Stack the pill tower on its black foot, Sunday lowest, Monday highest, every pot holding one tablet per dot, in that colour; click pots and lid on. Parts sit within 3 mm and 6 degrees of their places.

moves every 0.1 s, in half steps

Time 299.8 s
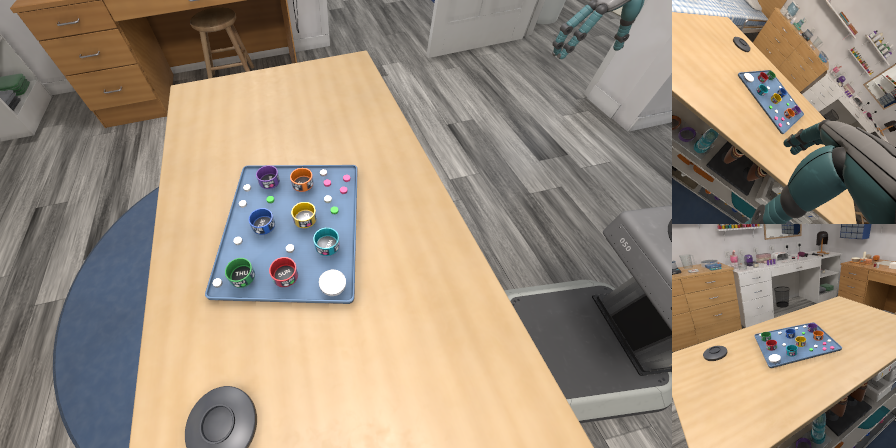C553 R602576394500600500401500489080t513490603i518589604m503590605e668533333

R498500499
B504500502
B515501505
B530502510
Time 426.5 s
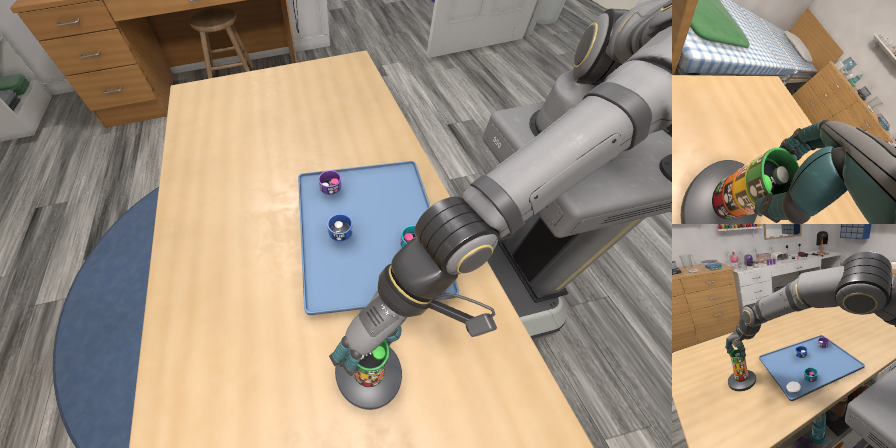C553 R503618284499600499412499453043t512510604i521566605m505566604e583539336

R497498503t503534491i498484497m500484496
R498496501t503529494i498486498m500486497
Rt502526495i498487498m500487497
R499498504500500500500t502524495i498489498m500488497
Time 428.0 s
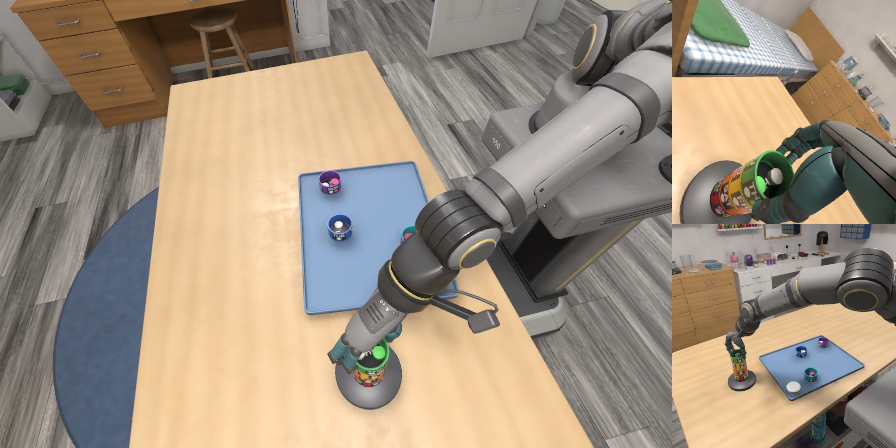C553 R503616284500600500412500453051t512506605i521570605m505570605e585537337

R529462578500492500500t501495500m500507500
R543492606501486498500i499504500
R551520623501482498500
R554544628501480498500t500501500
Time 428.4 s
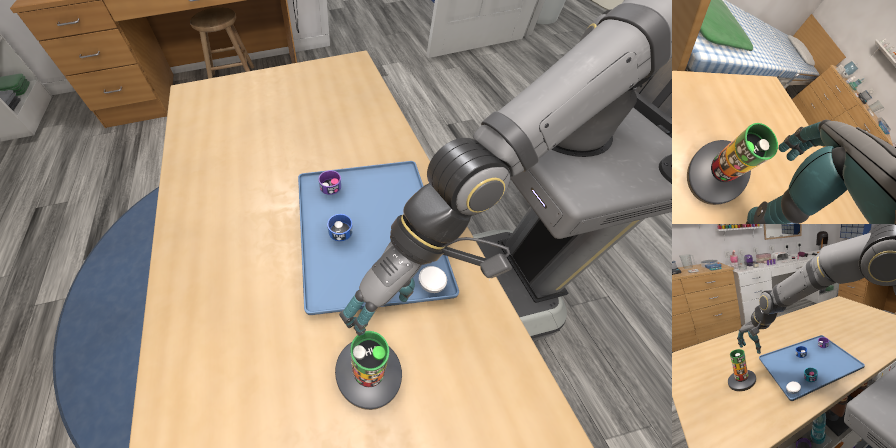C553 R509611298500600499415500448064t513500604i520578606m505577605e586525349

R554554628502480499500
R547550612502482499500
R539542595502486499500
R533536581502488501500
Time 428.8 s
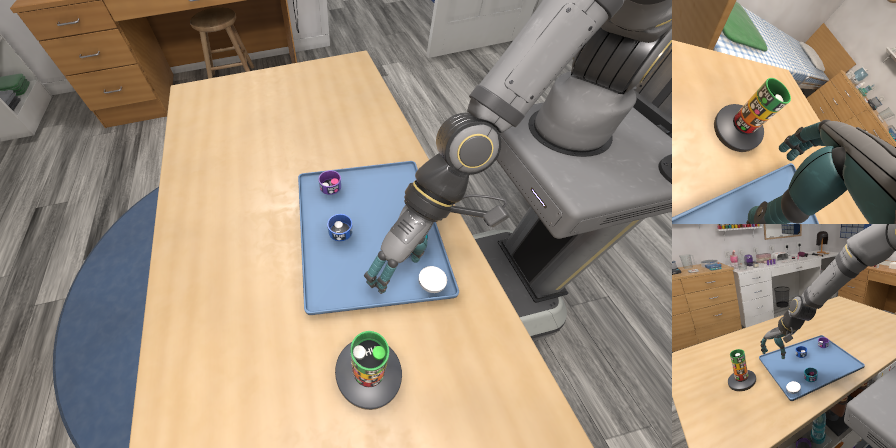C553 R517618316501600500420500440064t513501604i520578606m505577605e580517367

R530534576500488500500
R533536581500486500500
R535538588498484499500
R537546594498484499500
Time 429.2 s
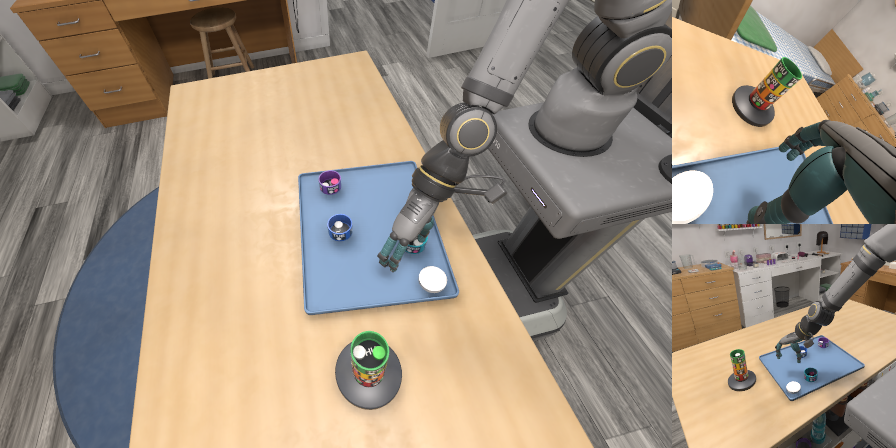C553 R523623328500600501425501434064t513501604i520578606m505577605e573517384

R540554601498484499500
R538556593498486499500
R531556572
R519546546
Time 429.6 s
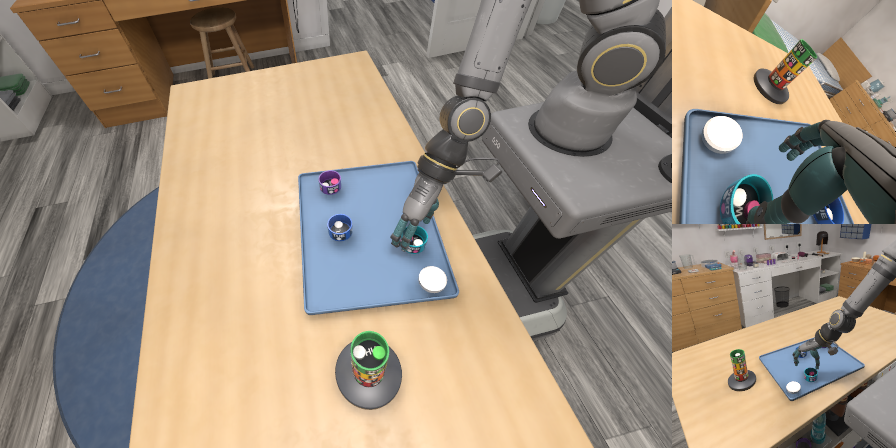C553 R529631343500600500430500429064t513501604i520578606m505577605e568521402

hold
hold
hold
hold
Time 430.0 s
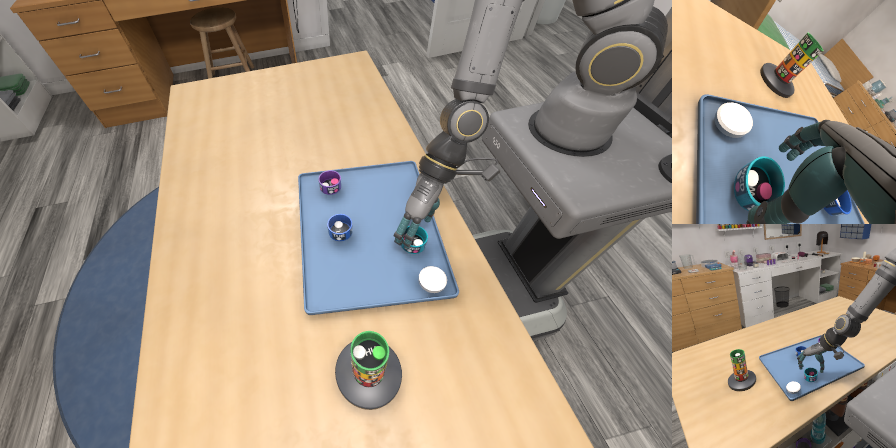C553 R531635346500600500431500428064t513501604i520578606m505577605e566524406

hold
R497520503t500504500i500498500m501497500
R497534503t500505500i500496500m501495500
R497542503t500505500m500495500
R498538501t500505500i500496500m500495500
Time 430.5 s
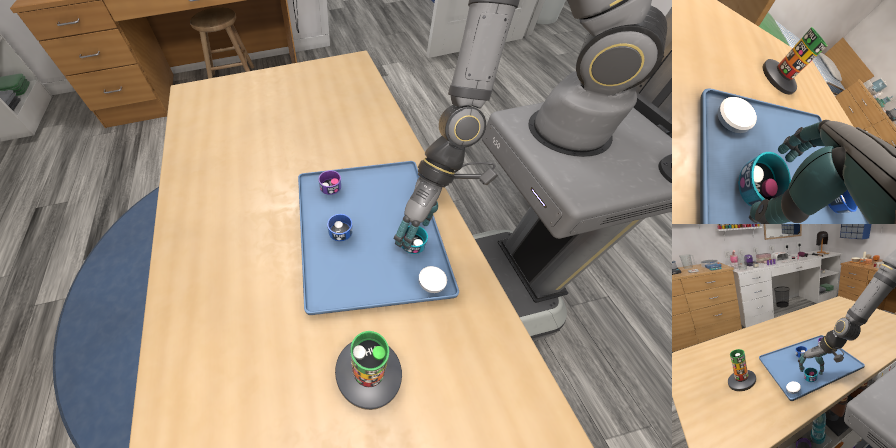C553 R531638346501600500430500428056t513505604i520574606m506573605e563527407

R498528501t500505500i500496500m500495500
R498516501t500505500i500496500m500495500
Rt500504500i500496500m500495500
Rt500499500i500496500m500501500
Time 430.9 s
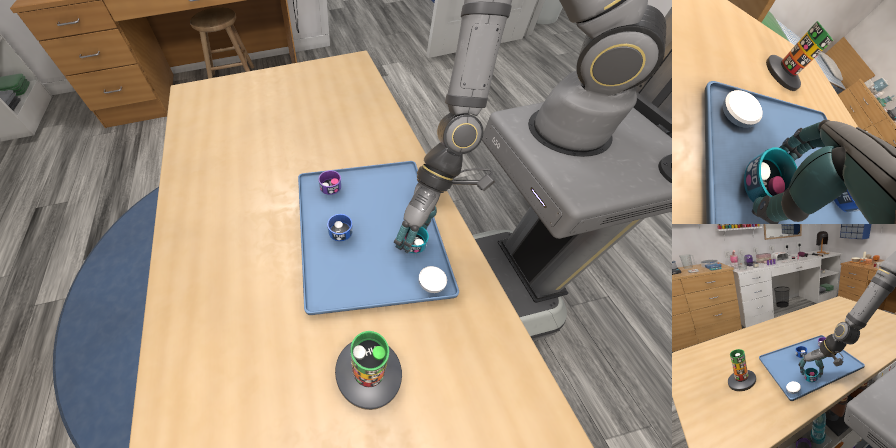C553 R531641346500600500430500428048t513509604i520570606m505569605e561529407

Rt500501500i501500500m500499500
Rt500513499i500495500m500494499
Rt501526495i499489499m500487497
Rt503534491i498484497m499484495
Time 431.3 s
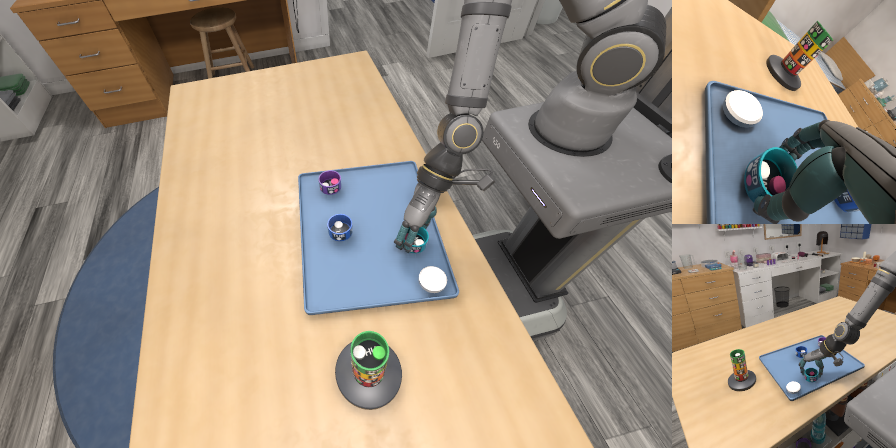C553 R531641346500600500430500428045t513510604i520569606m505568605e561529407

hold
Rt503533491i498482497m500482495
hold
hold
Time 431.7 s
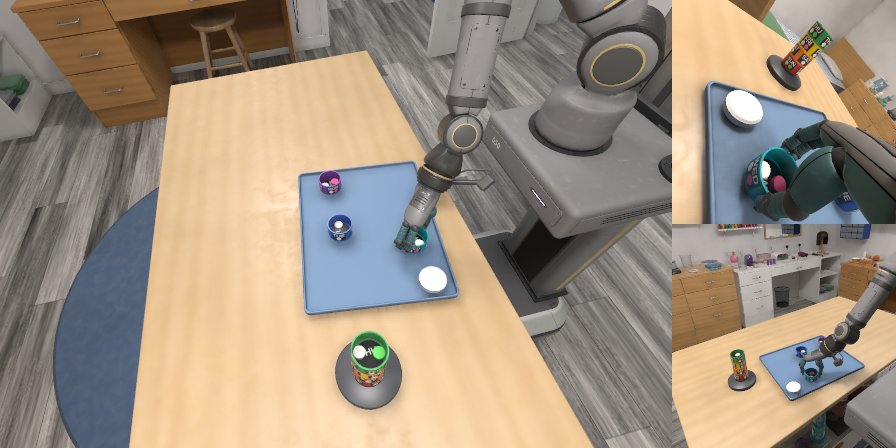C553 R531641346500600500430500428044t513511605i520568605m505567605e561529407

R496480499
R493454494
R488422482
R483402469
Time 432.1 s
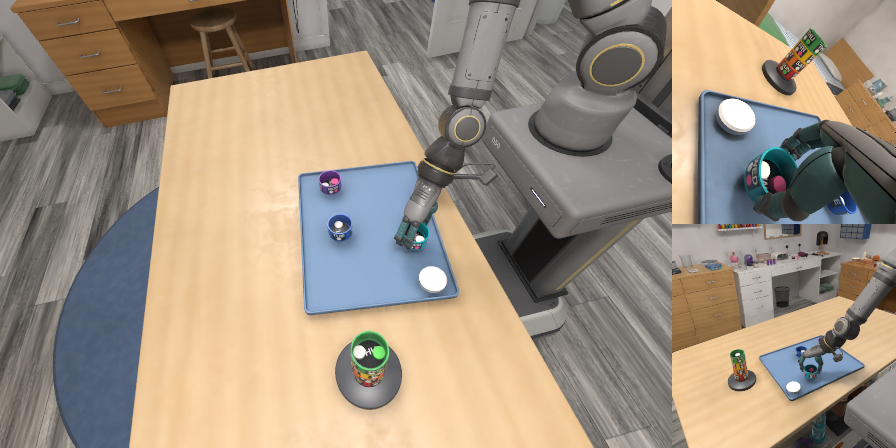C553 R530635345500600500430500428044t513511605i520568605m505567605e566524405

R474396448500500500500t502531492i498485498m500485496
R465402429t502524495i499488499m500488498
R458416408t502526494i499487498m500487497
R451428394t502529493i498485498m500485497
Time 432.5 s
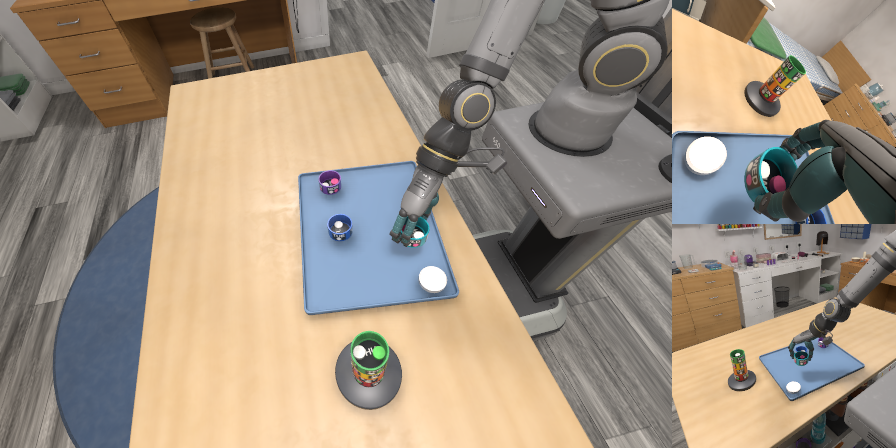C553 R526620335500600501430501428044t513511605i521569605m505568605e576515393

R447438385t502532491i498484497m500483495
R444444380498498501500t503533490i498483497
R444448380
R446452381
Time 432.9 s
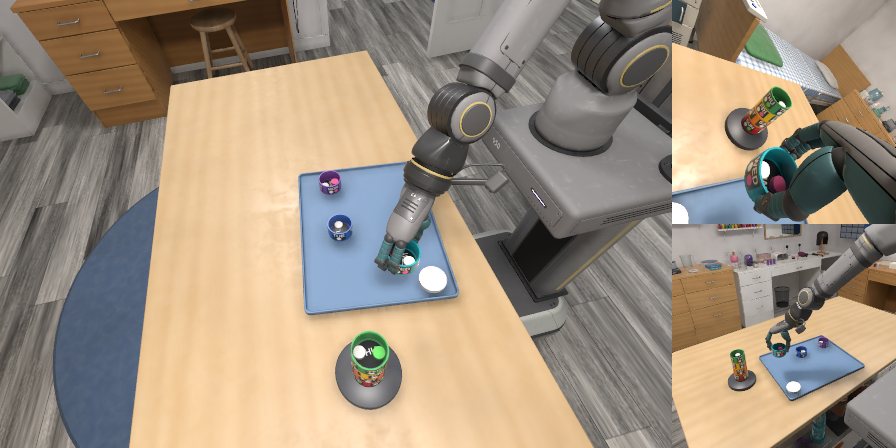C553 R517610316501600500431500428044t513511604i521568605m506568605e578515377

R444456380
R444462380t502526494i498487498m500486497
R444474380t502527494i498486498
R447488385499498502500t502526494i498487498
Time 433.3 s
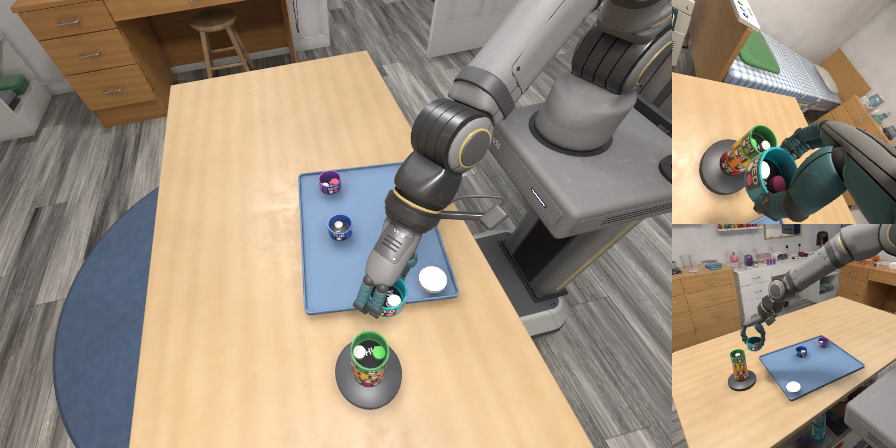C553 R509604297501600500431500428044t513511604i521568605m506568605e575520364

R458510408t503529493i498485498m499485496
R471530439t503532491i498484497m499483495
R481530468t503533490i498483497
Rt502530492i498485498m500484496
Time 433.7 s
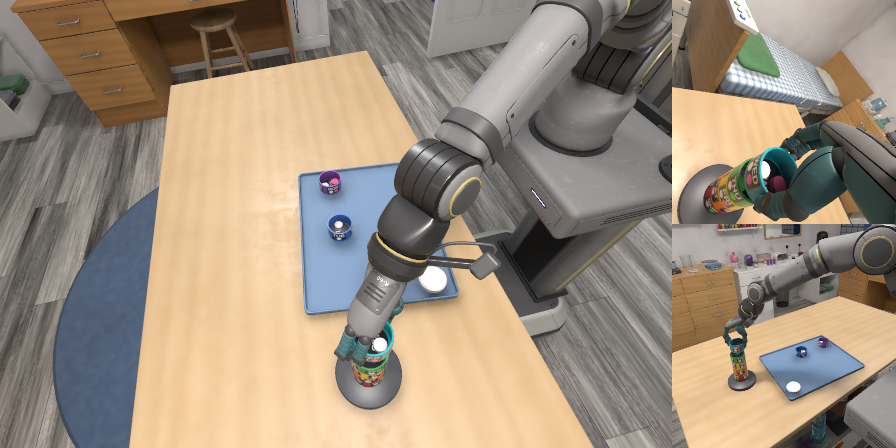C553 R504606285500600500432500427044t513511604i520568605m505567605e571528356

R495512497t502524495i498488498m501488497
hold
hold
Rt501524495
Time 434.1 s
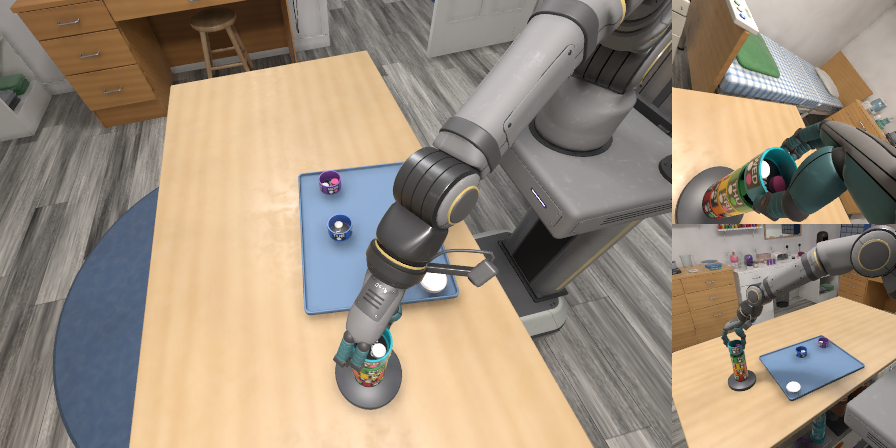C553 R504607284500600500432500427044t514511604i520568605m505567605e570529355

Rt501532492i498484498m500484496
R495506503t503543484i498478496m499478493
R493510502t504546481i498476495m499477492
R493518502i498476494
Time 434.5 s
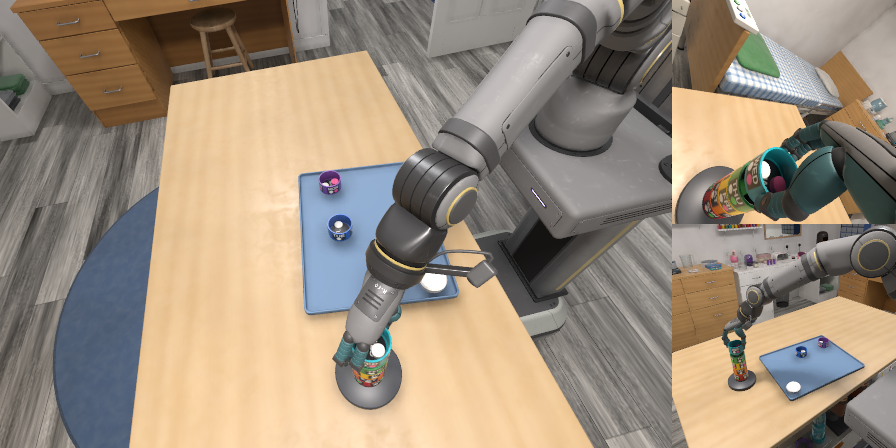C553 R504607284500600500432500427043t513511604i520568605m504567605e570529355

R495530503t503540486i498479496m500480494
R497546505502500499500t502533490i498483497m501483495
R498556506
R498546506t502534490
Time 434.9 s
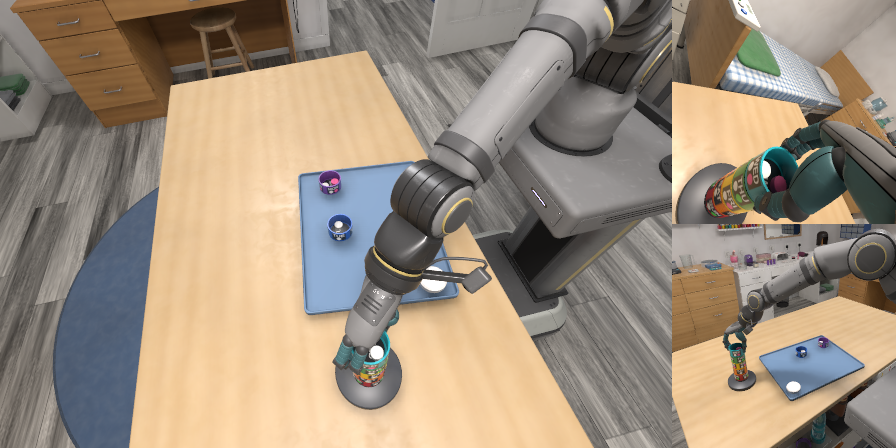C553 R503611284499600500431499427044t513511604i520568605m505567605e569531355

Rt503538487i498481496m500481494
R498540506503500497500t504542484i498479495m499479493
Rt504546482i498477495m499477493
Rt504546481
Ri497477495
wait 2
R499516504t503540486i498481497m501481495
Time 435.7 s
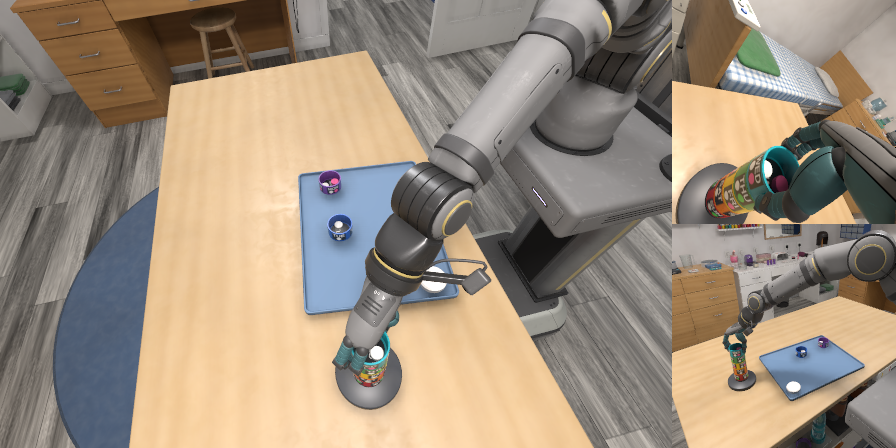C553 R503612284499600499431499427043t513511604i521567605m504566604e568531354

R497500503501500498500t502533491i498484498m501484497
R497496503t502529493i498486498m500486497
R497498503t501526494i498488498m500487497
Rt501524495i498489499m500488497
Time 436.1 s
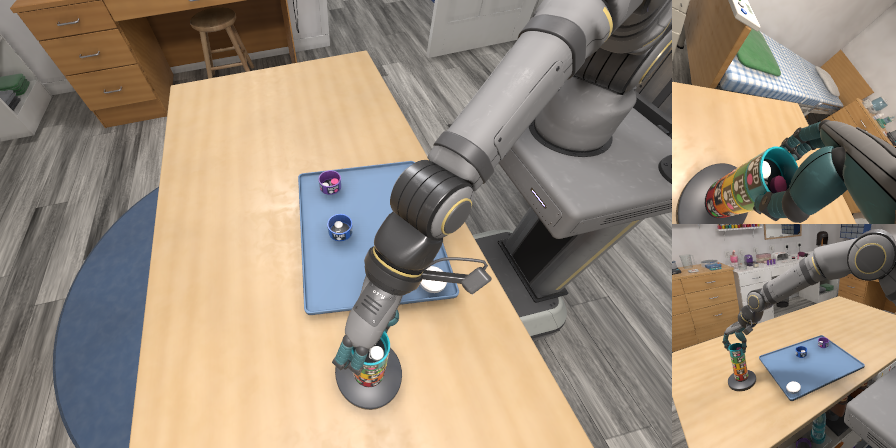C553 R503611284500600500431499427044t513511604i521568605m505567605e569531355

Rt501520497i499491499m500490498
Rt500515498i499493500m500492499
Rt500514498i499494500m500493499
Rt500512499i499495500m500494499
R497504503t500504500i500498500m500498500
Rt500499500i500500499m500500499
R495506503t500499500i500501500m500501500
R496502501t500498500i500502500m500502500
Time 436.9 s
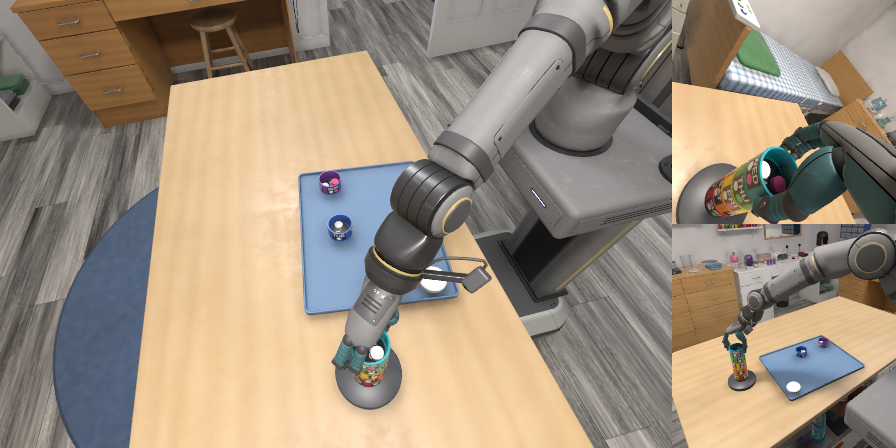C553 R503611284500600499431499427049t513508605i521570605m505569605e569530355

R495482503t500498500i500502500m500502500
R496462509t500494500i500505500m500505500
R492454539500502500500t500491500i500508500m500509500
R487464573500508500500t499494500i499506500m500506500
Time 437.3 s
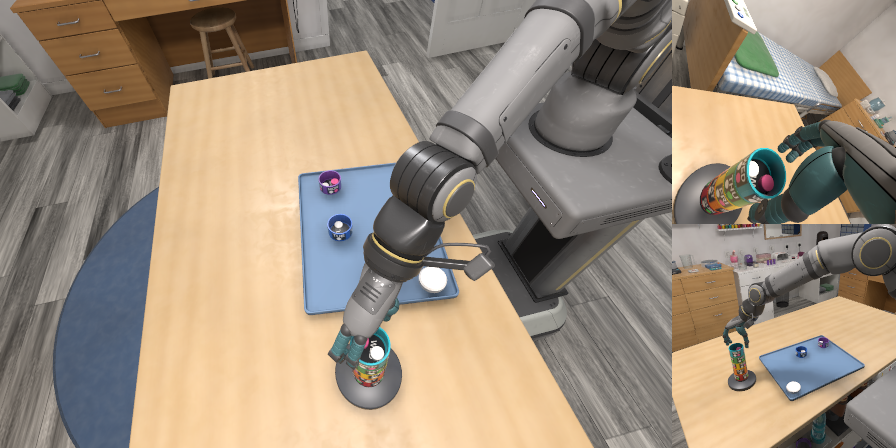C553 R503605287499600499431499428062t513502605i521577605m505576605e570528356

R483494603501518498500i499502500
R479522619501526498500m501501500
R478544624501530498500t500501500
R477556626502528501500
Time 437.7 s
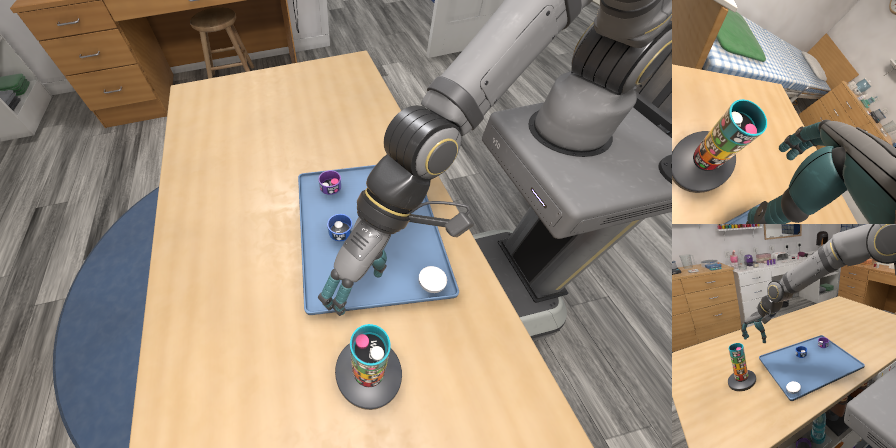C553 R500608305500600499422500437064t513501605i520578605m506578605e572523364

R479562627502526501500
R479566629502526501500
R479566629501526498500
R479566629501526498500
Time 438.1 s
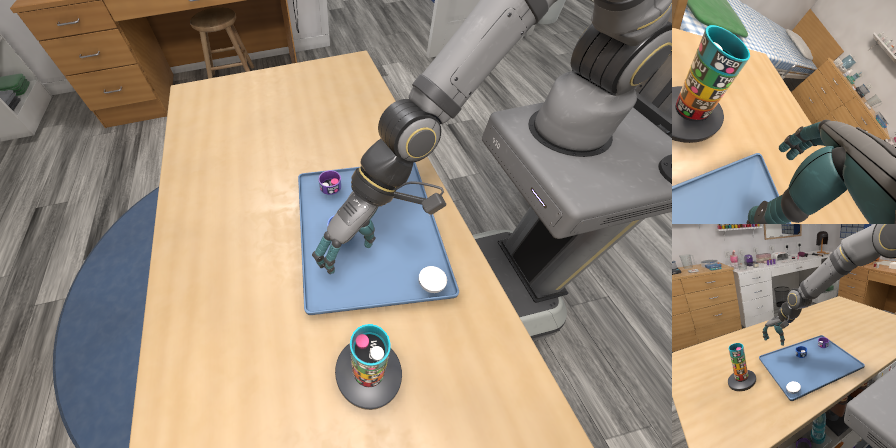C553 R497617325500600500414500449064t513501605i520578605m506578605e570522370

R481568627501528498500
R481568627500530500500
R483568622500528500500
R483566613500524500500
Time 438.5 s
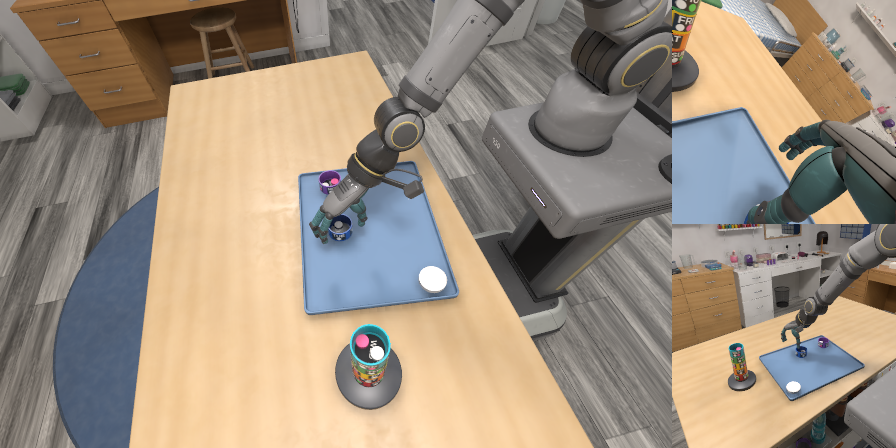C553 R495627344500600499407500463064t513501605i520578605m506578605e565523377

R484560593500516500500
R488552571
R491538543
R494522523
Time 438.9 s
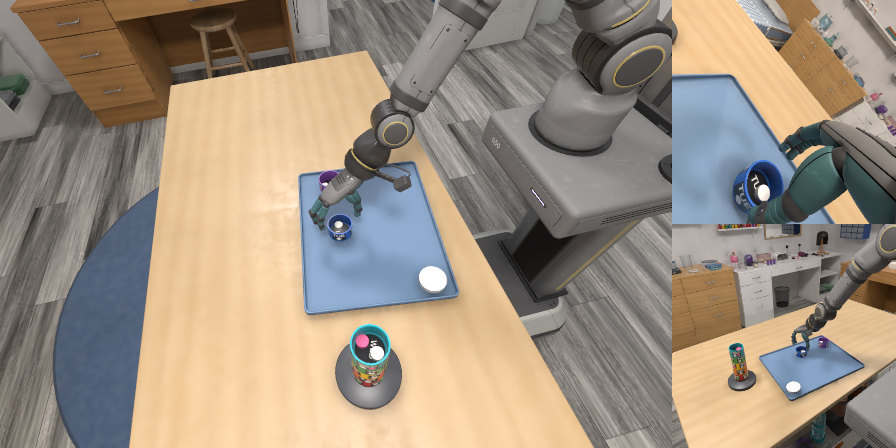C553 R493634354500600499405500468064t513501605i520578605m506578605e560527384

hold
hold
hold
hold
R499520504t500504500i500495500m500495500
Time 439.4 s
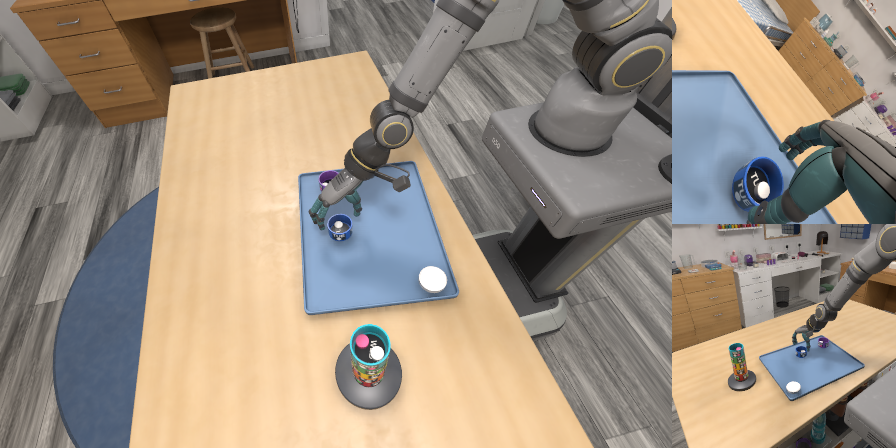C553 R493635355500600500405500468063t513501605i520577605m506578605e559527385

R499536504
R499544504t500504500i500495500m500495500
R499540504t500504500i500495500m500495500
R499528502t500504500i500495500m500495500
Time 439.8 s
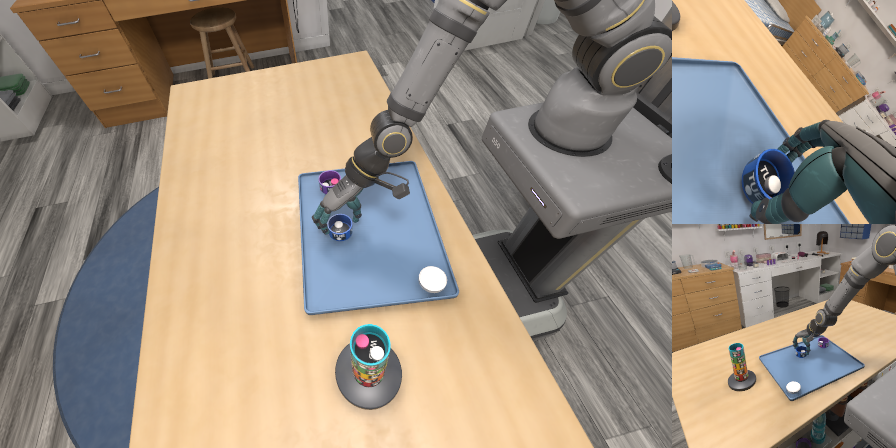C553 R493640355500600500405500468052t513506605i520571605m506571605e556530386

R498516501t500504500i500495500m500495500
Rt500504500i500495500m500495500
Rt500499500i501500500m500495500
R498506501501500498500t500511499i500495500m500495499
Rt501524496i499489498m499490497
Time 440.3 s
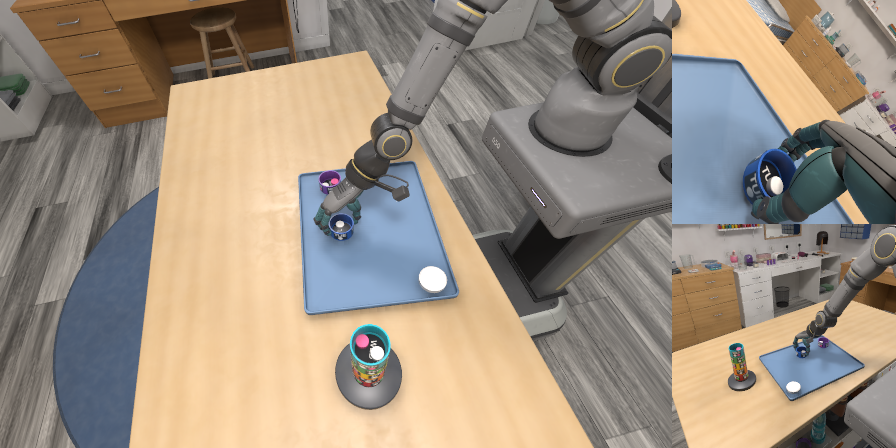C553 R493641355500600500405500468046t513508604i520567605m506567605e556531385

Rt503535492i498484497m499486496
Rt503533492
Rt503534491i498482497m500483495
hold
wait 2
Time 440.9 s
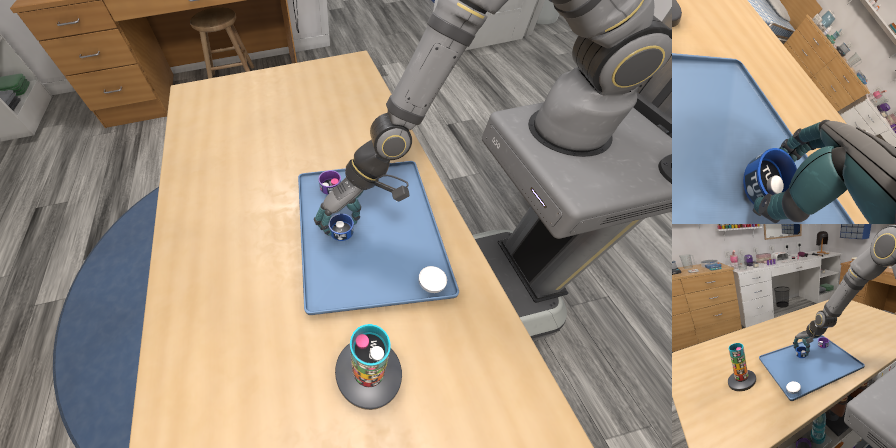C553 R494641355500600500405500468044t513510605i520567605m505566605e556531385

R497478497
R499450489
R500418467
R504400443
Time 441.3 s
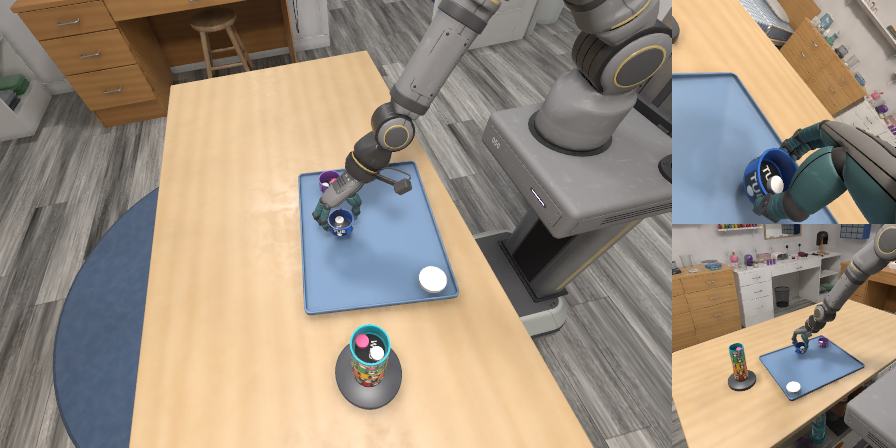C553 R494633352500600500405500468044t513510605i520567605m505566605e559527383

R509396418500496500500
R512400400500492500500
R513410386500490500500
R515418378500488500500
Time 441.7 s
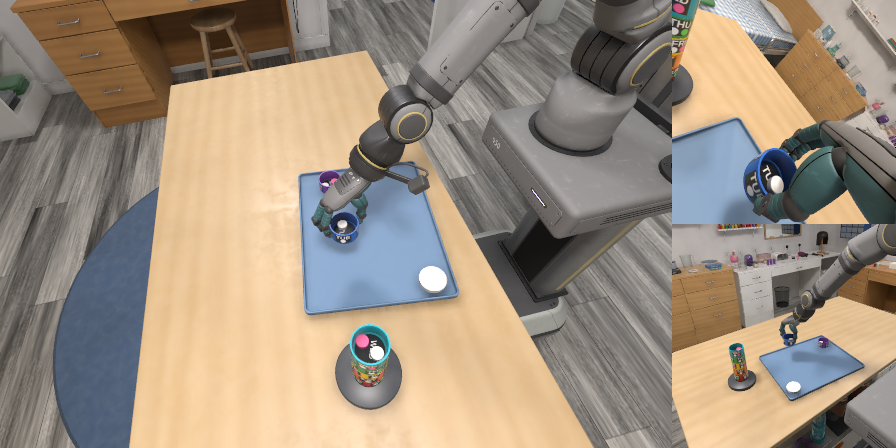C553 R496619339500600500406500465044t513510605i520567605m505566605e571520372

R514422374500490500500
R515426372500490500500
R515426372500490500500
R515428370500490500500
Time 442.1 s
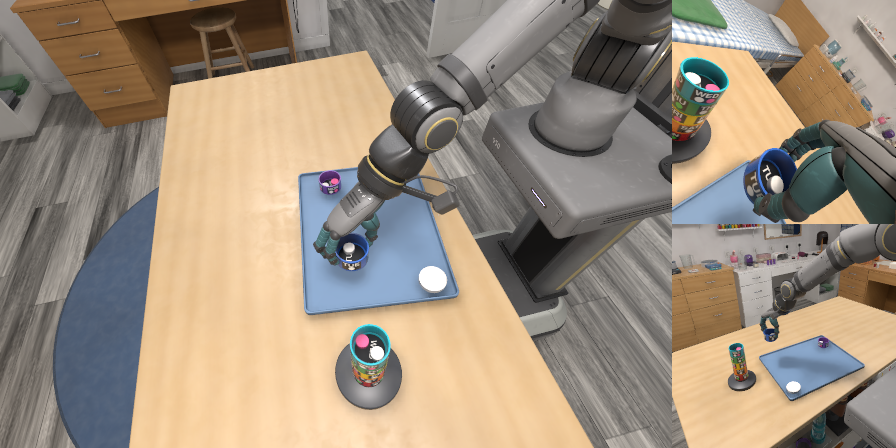C553 R499605316500600500409500459044t513510605i520567605m505566605e579519362

R515428370500490500500
R516434368500490500500
R516454368500490500500
R517482372500490500500
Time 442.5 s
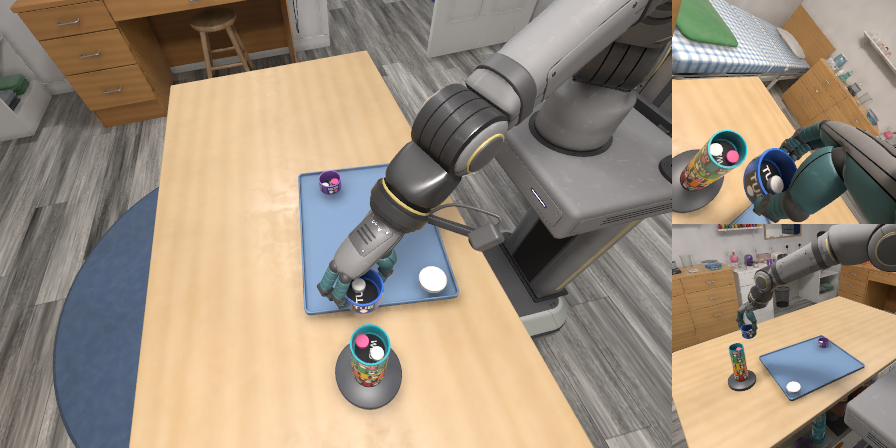C553 R502595295500600500411500455044t513510605i520567605m505566605e582522354

R511518402
R506542437
R501542471
R499528489
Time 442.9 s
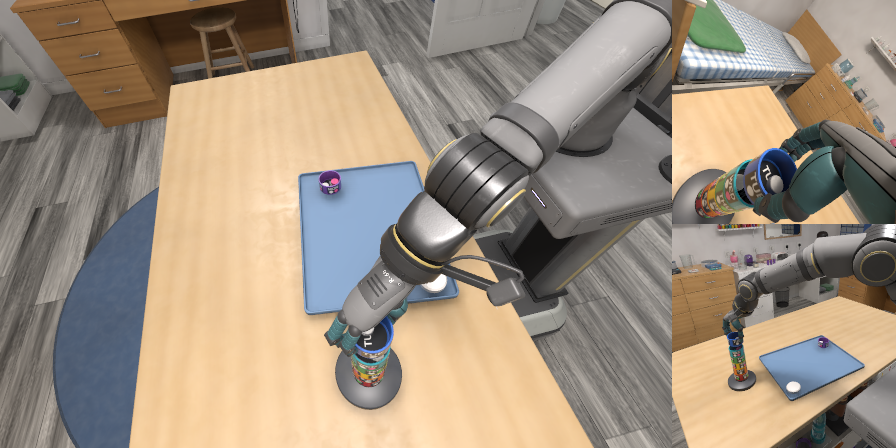C553 R503599285500600501412500453044t513510605i520567605m505566605e581528347

hold
hold
hold
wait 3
R494506500t504543484i498476494m500479493
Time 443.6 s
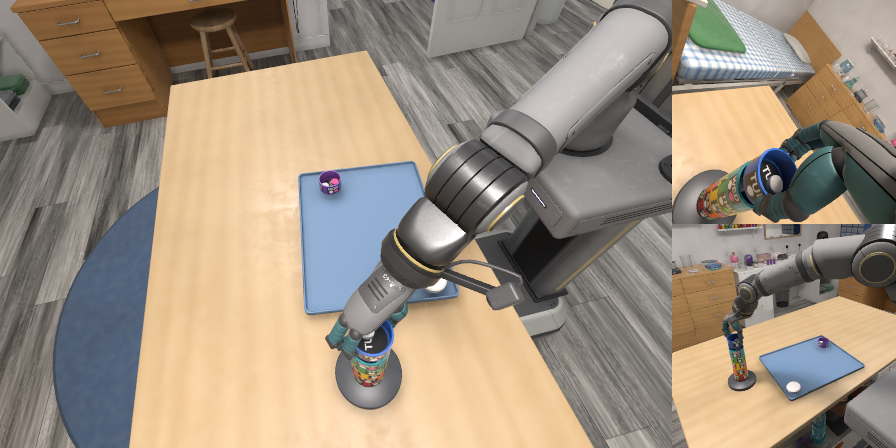C553 R504600284500600500412500452044t513510605i520567605m505566605e581529347

R493510502t505545482i498475493m499478492
R493518502t505546482m499477492
R495528503
R497544503
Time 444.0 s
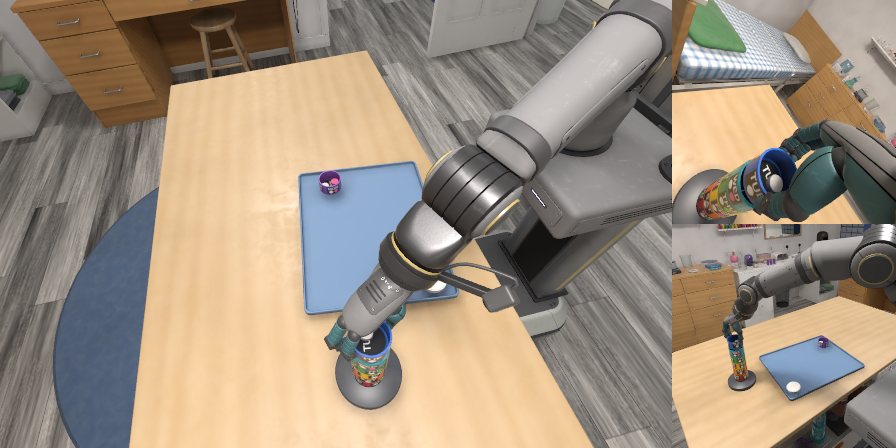C553 R503602284500600500412500452043t513510605i521567605m505566605e580529346

R499554504501500498500
R501546504
R501546504
hold
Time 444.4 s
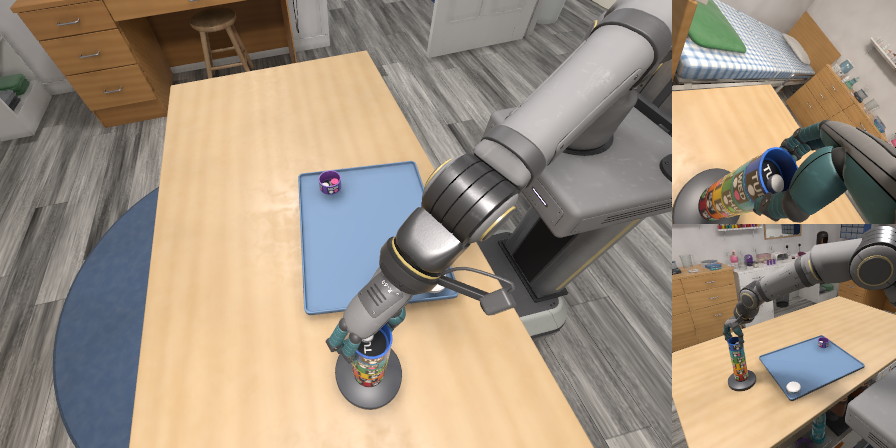C553 R503604284499600499412499452043t513510605i521566605m505565604e580530346

hold
hold
R497518503503500497500t505544484i497478495m500480494
R495500503502500499500t503537489i498482497m500483496
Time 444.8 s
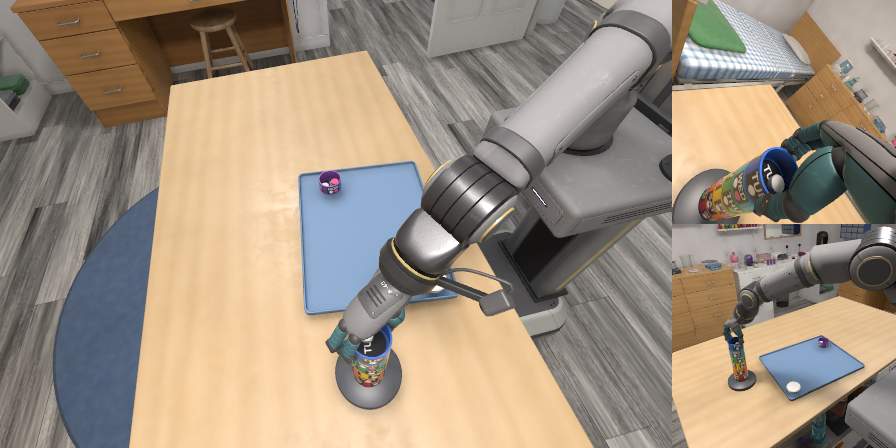C553 R503604284500600499412499452043t512510605i520566605m505565604e580530346

R496496501t503532492i498485498m500486497
Rt502528494i499486498m500487497
Rt502525495i498487498m500488497
R497500503t502523496i499488498m500489497
Rt502522496
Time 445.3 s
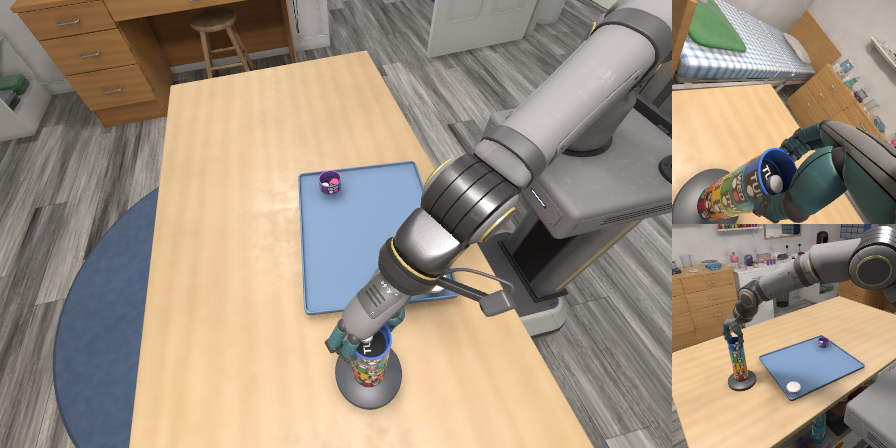C553 R503604284499600500412500452044t513509605i521566605m505566605e580530346

Rt502521497i499489499m500490498
Rt501516498i499492499m500493498
R498504501t500506500i499497500m500498500
Rt500499500i500501500m500501500
R496506501t500499500m500501500
R495502503t500499500i500502500m500502500
R496484509t500498500i500502500m500502500
R494468521t500495500i500506500m500505500
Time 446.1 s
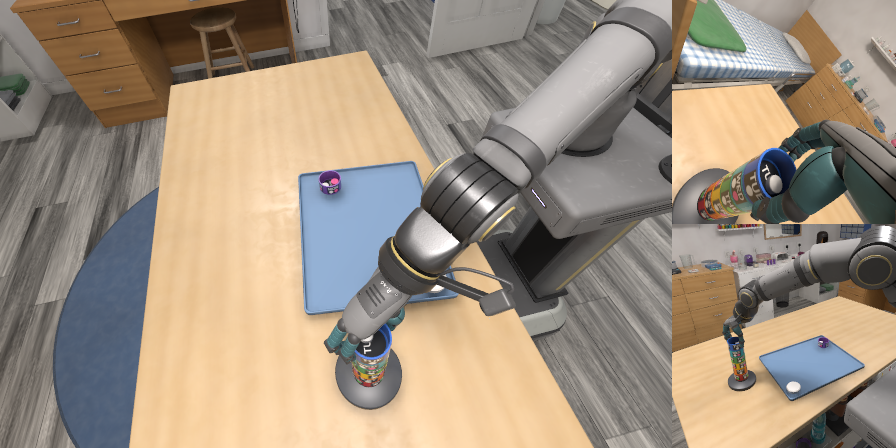C553 R503603284500600500412500452050t513506605i521569605m506568605e580530346

R489474557501502498500t500492500i500510500m500510500
R482494594501504498500t500495500m500508500
R476520622500506500500t500498500i499504500
R477538635500508500500t500501500i499500500
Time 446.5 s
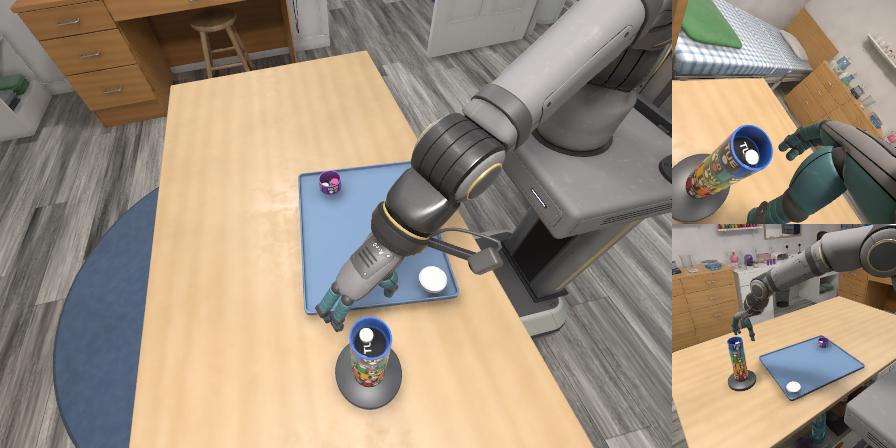C553 R501600296500600500411500454065t513500605i521578605m506577605e581524353

R477548637500508500500
R476554638501508498500
R476556638501508498500
R478556639501508498500
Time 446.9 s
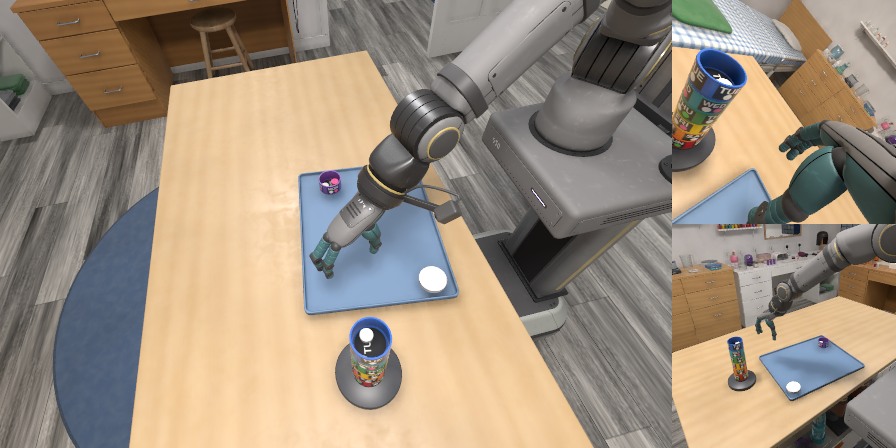C553 R498608317500600500409500458064t512500605i520578606m506577605e577520362

R478556639500508500500
R478556639500508500500
R476556640502508501500
R476556640500508500500
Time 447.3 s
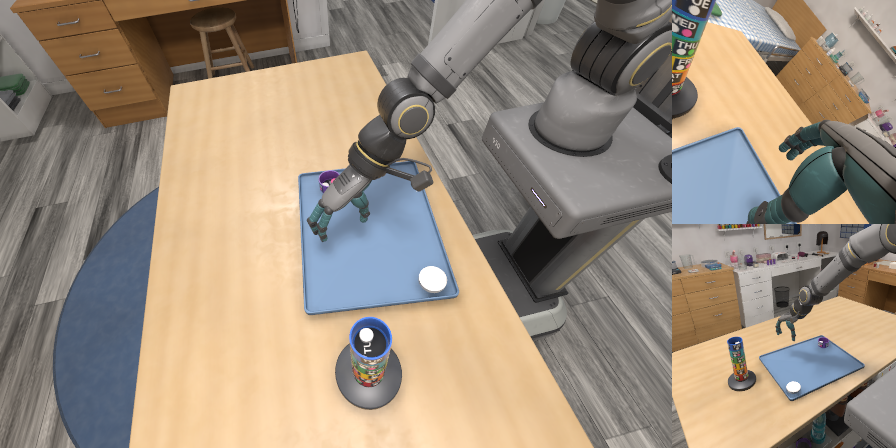C553 R495616338500600500408500462064t512501605i520578606m506577605e571519374

R478556641500508500500
R478556641500508500500
R478554639500508500500
R478554639500508500500
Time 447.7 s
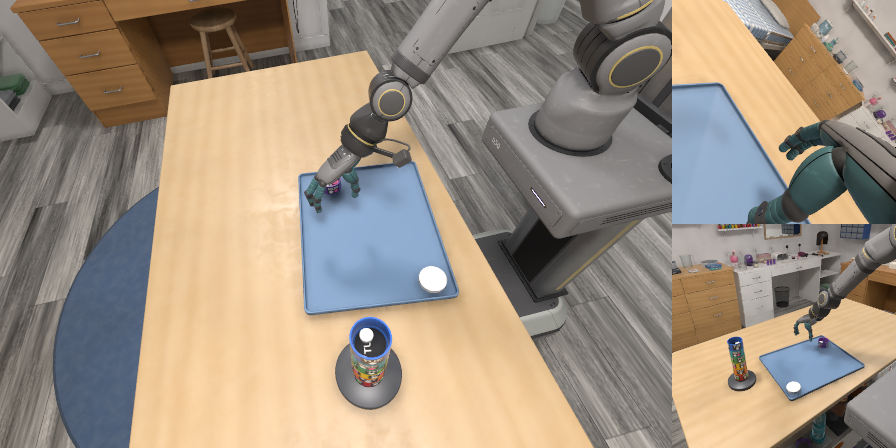C553 R492624360500600500406500466064t512501605i520578606m506577605e565522390

R479554637500508500500
R478552631500508500500
R481546613
R485536589
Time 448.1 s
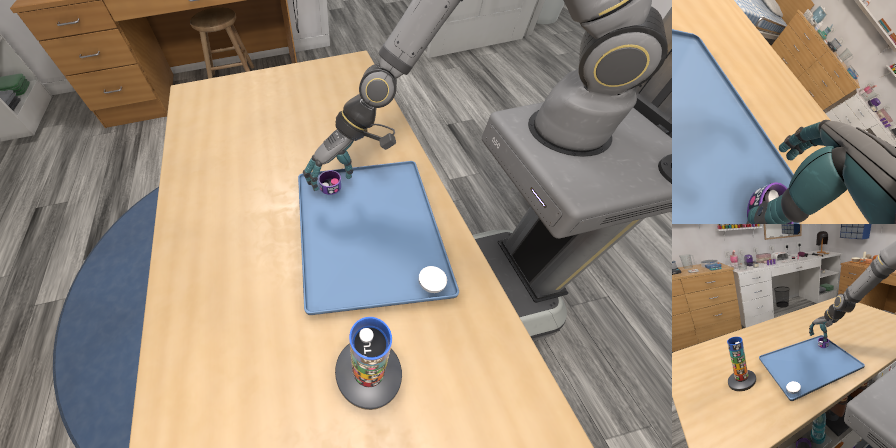C553 R489632381500600500405500470064t512501605i520578606m506577605e561529406

R489524557
hold
hold
hold
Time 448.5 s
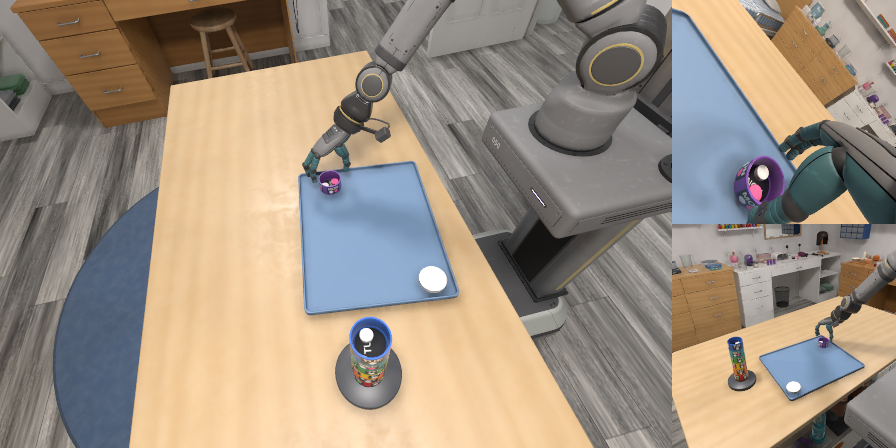C553 R488635387500600500405500470064t512501605i520578606m506577605e561531411

hold
hold
R496520501t500504500i500496500m500495500
R496536501
R496544501t500504500i500496500m500495500
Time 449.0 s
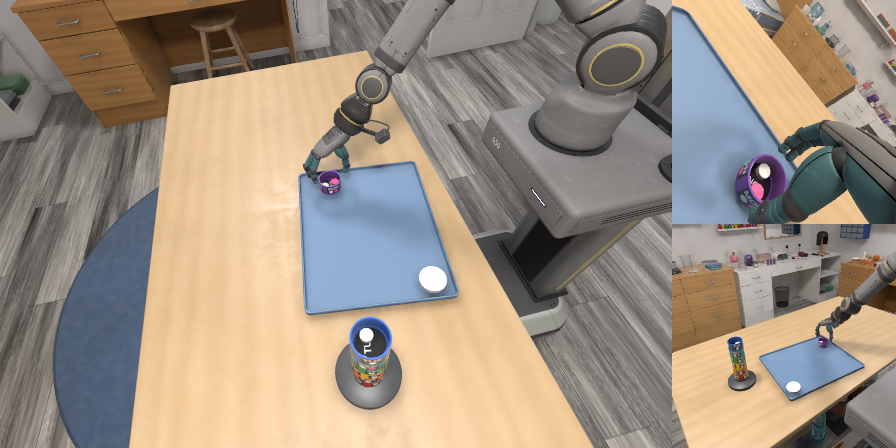C553 R488637387500600500405500470058t513503605i520575606m506574605e560533412

R496540501t500504500i500496500m500495500
R498528501t500504500i500496500m500495500
R498516501t500504500i500496500m500495500
Rt500504500i500496500m500495500
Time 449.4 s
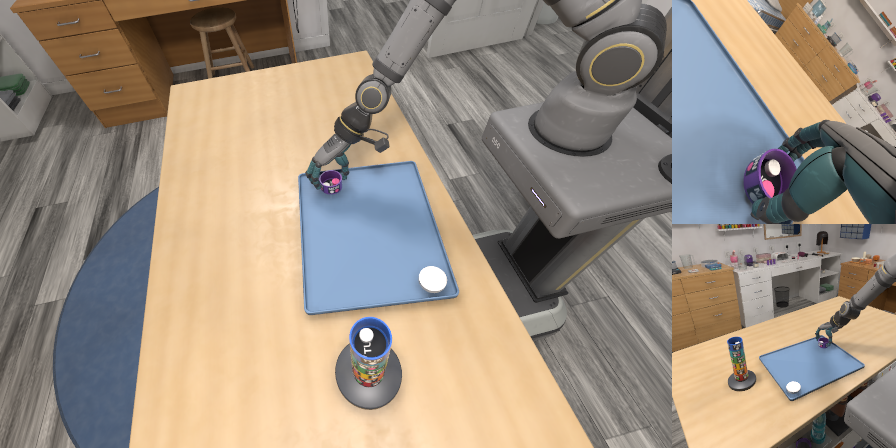C553 R488641387500600500405500470049t513507605i520570606m505569605e558536412

Rt500499500i500495500m499500500
Ri500495500m500501500
Rt500506500i500498500m500497500
Rt501520498i499493499m500490498
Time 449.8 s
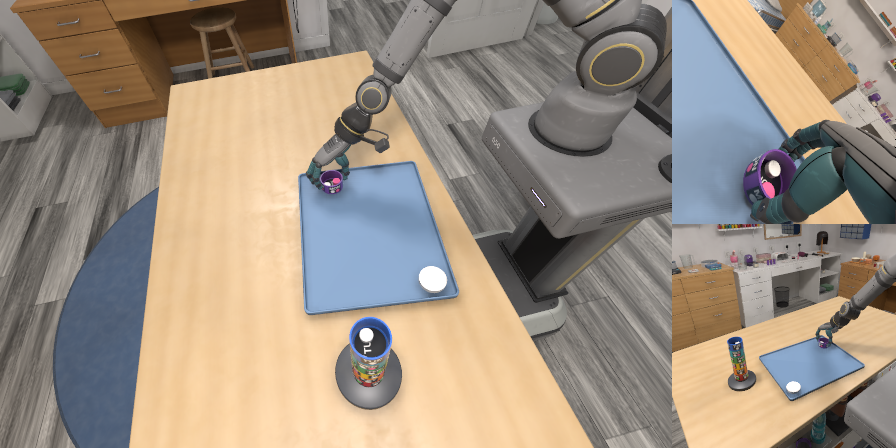C553 R488641387500600500405500470048t513506605i520567606m505568605e558536412

Rt502532494i499488498m500485496
Rt503534492i499485497m500485495
Rt503534491i499483497m500482495
hold
hold
